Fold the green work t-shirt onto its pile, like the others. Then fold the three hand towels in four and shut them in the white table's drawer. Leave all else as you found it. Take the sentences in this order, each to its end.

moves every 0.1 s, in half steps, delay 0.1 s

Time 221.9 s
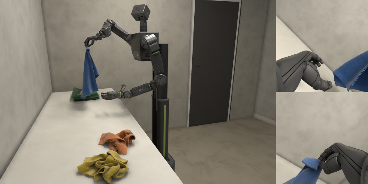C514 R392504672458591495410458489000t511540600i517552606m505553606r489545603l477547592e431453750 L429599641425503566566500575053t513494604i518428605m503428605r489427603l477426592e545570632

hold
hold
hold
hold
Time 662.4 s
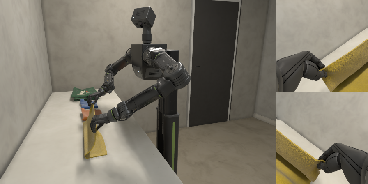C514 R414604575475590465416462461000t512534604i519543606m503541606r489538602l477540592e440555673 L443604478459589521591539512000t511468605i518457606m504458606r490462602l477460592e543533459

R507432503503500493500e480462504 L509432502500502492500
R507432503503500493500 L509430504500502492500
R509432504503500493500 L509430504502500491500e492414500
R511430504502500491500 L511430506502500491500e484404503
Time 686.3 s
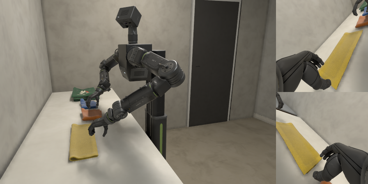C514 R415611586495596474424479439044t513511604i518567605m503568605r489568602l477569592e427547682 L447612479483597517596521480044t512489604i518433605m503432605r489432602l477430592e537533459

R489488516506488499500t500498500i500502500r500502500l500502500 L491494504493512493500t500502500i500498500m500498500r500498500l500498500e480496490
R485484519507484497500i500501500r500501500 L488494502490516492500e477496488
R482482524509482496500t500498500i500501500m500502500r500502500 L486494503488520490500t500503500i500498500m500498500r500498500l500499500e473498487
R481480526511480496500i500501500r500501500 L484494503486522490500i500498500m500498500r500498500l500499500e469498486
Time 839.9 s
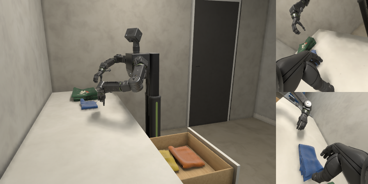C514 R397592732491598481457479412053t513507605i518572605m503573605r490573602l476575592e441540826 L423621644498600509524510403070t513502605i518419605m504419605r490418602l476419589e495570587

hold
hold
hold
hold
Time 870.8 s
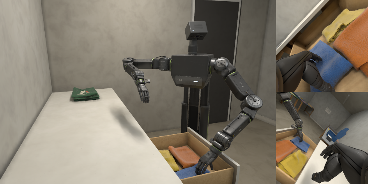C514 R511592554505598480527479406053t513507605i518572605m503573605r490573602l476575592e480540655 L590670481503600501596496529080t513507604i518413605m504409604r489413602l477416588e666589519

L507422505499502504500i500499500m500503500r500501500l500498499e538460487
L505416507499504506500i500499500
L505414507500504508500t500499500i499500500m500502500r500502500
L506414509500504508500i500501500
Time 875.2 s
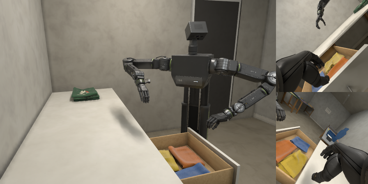C514 R511592554505598480527479406053t513507605i518572605m503573605r490573602l476575592e479540654 L614631533457590493589544515028t513478603i518439605m504436605r490436602l477434592e713560554

L509550566499496515500t500503501i500499500r500502500l500502500
L507552560499496515500t500499500i500502500m500504500r500503500l500503500
L504554554498496513500t500492498i500505499m500503499r500504500l500505500
L502556544498496513500t500501500i500500501m500501500r500502500l500501500
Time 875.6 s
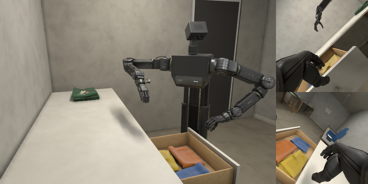C514 R511592554505598480527479406053t513507605i518572605m503573605r490573602l476575592e479540654 L615639544450586490584551517030t513481604i518439605m504438605r490439602l477437592e712568569

L499558539498494513500t500498500i500503500m500504500r500504500l500503500
L494564532497494515500t500500501i500503500l500503500
L491570526496494513500i500506500m500504500r500504500l500505500
L486576521497494515500t500497500m500504500
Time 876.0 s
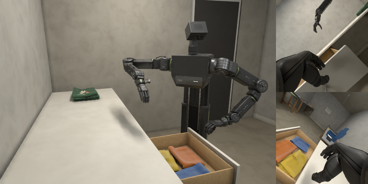C514 R511592554505598480527479406053t513507605i518572605m503573605r490573602l476575592e479540654 L615649551444582487580558519023t513478604i518443605m504442605r490444602l477441592e708576580

L481576516496492513500t500494499i500503500m500502500r500503500l500503500
L478568510496492513500t499501500i500501500m500500501r500501500
L473558507496494511500t500499500i500501500m500501500r500501500
L469542500500496508500t501487496i500509497m500505498
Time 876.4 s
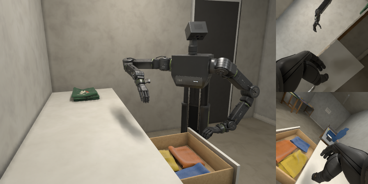C514 R511592554505598480527479406053t513507605i518572605m503573605r490573602l476575592e479540654 L612661553438576482574565520015t513474604i518447605m504445605r490447602l477445592e699587586

L466528494t500499501i500501500m500503500
L468516492t501492498i500505499m500503499
L474510491t499506502i500495501m500499501
hold
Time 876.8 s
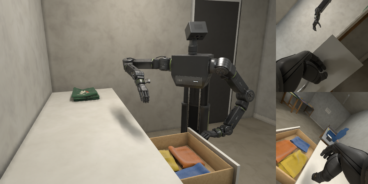C514 R511592554505598480527479406053t513507605i518572605m503573605r490573602l476575592e479540654 L606667553435574481571567521007t513470603i518451605m504449605r490447602l477445592e693594587

Li500496501
hold
hold
L496500499
L489500498
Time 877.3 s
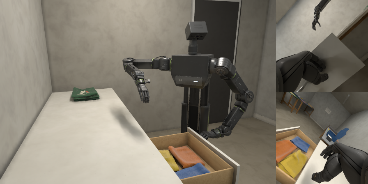C514 R511592554505598480527479406053t513507605i518572605m503573605r490573602l476575592e479540654 L604668552435574481571567521013t512473604i518447605m504448605r490447602l477445592e692595586

L483500495
L474500493
L463502489m500495502
L454502484m499493503
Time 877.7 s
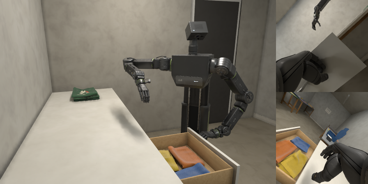C514 R512592555505598480527479406053t513507605i518572605m503573605r490573602l476575592e479540654 L602667552435574481570568521010t512473604i518448605m504453603r490448602l477445592e691596586

L450502483m499491503
L448502484m499490504
L448502484m499489504
L448502482m499488504
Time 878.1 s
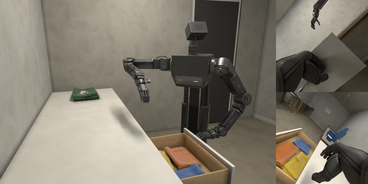C514 R511592555505598480527479406053t513507605i518572605m503573605r490573602l476575592e480540654 L595667550435574481571568521011t512474604i518448605m503453603r490448602l477445592e688599584

L448500482m499488504
L448500482500500498500m499487504
L448500482m500487504
L448500482m499486504
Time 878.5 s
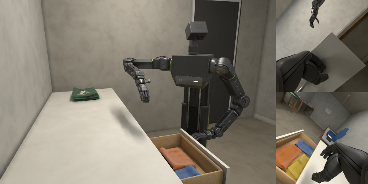C514 R511592555505598480527479406053t513507605i518572605m503573605r490573602l476575592e479540654 L587668547435574481571567521011t512474604i518448605m503451604r490447602l477445592e683603583

L448500482m499486504
L448500484m499486504
L448500484m499485503
L448498482
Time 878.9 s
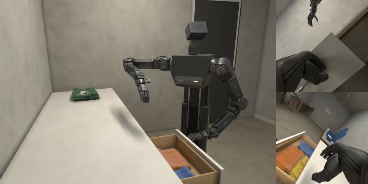C514 R511592555505598480527479406053t513507605i518572605m503573605r490573602l476575592e479540654 L580668545436574480571567521012t512474604i518448605m503450605r490447602l477445592e679606580

L448498482m499485503
L448498482
L448498482
L448498482
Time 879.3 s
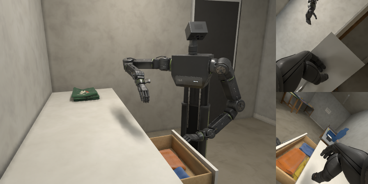C514 R511592555505598480527479406053t513507605i518572605m503573605r490573602l476575592e479540654 L572668543436574481571567521013t512474604i518448605m504449605r490447602l477445592e674609578

L448498484m499485503
L448498484
L448498482
L448498482
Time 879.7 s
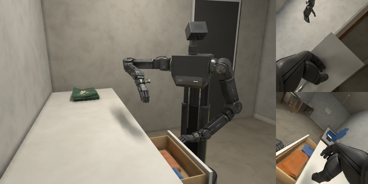C514 R511592555505598480527479406053t513507605i518572605m503573605r490573602l476575592e479540654 L564668541436574481571567521013t512474604i518448605m503448605r490447602l477445592e668611576

L448496482m499486503
L448496484
L448496484
L448498484
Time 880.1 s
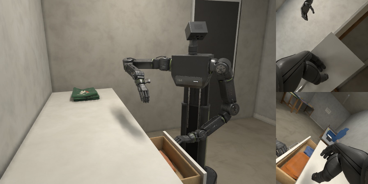C514 R511592555505598480527479406053t513507605i518572605m503573605r490573602l476575592e479540654 L557668538436574481571567521013t512474604i518448605m503448605r490447602l477445592e662613573

L448496482
L448496482
L448496482
L448498482m498487503
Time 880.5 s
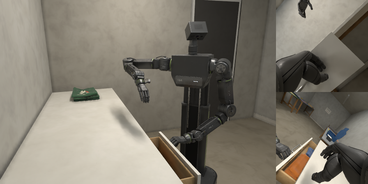C514 R511592555505598480527479406053t513507605i518572605m503573605r490573602l476575592e479540654 L549668536436574481571567521013t512474604i518448605m504448605r490447602l477445592e655615571

L450498483
L450498483
L450496483
L448498482
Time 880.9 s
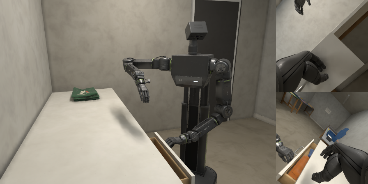C514 R511592555505598480527479406053t513507605i518572605m503573605r490573602l476575592e479540654 L542668534436574480571567521013t512474604i518448605m503447605r490447602l477445592e648616568

L448498482
L448498482
L450498483m499488503
L452496483
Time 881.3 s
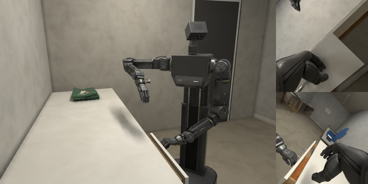C514 R511592555505598480527479406053t513507605i518572605m503573605r490573602l476575592e479540654 L534668531436574480571567521014t512474604i518448605m503447606r490447602l477445592e640616566

L456496484
L460496485m499489503
L467498488
L476498490
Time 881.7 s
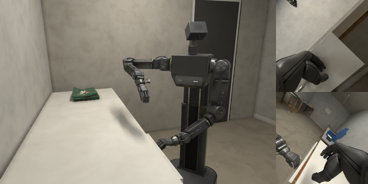C514 R511592555505598480527479406053t513507605i518572605m503573605r490573602l476575592e479540654 L528668530436574480571567521013t512474604i518448605m503447606r490447602l477445592e633615564

L484498493m499489502
Lm499490502
hold
Lm499490502
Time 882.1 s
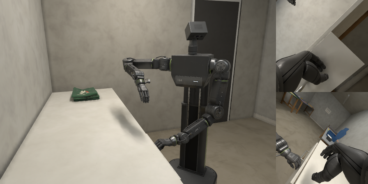C514 R511592555505598480527479406053t513507605i518572605m503573605r490573602l476575592e479540654 L525668529436574480571567521013t512474604i518448605m503448606r490447602l477445592e630615563

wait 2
L493498497m499490502
L491498496
L487498494
L484498493
L484498493
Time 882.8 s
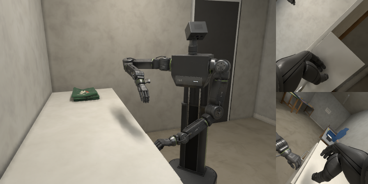C514 R511592555505598480527479406053t513507605i518572605m503573605r490573602l476575592e479540654 L524668528436574480571567521013t512474604i518448605m503448605r490447602l477445592e629615563

L484498493
L484498493
L484498493
L484498493
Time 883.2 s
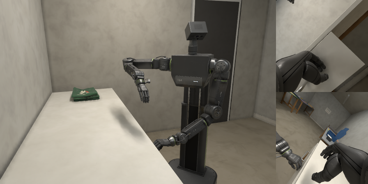C514 R511592555505598480527479406053t513507605i518572605m503573605r490573602l476575592e479540654 L522668528436574480571567521013t512474604i518448605m504448605r490447602l477445592e627614562

L482498493
L482498493
L484498493e484492483
L484498493m498489503
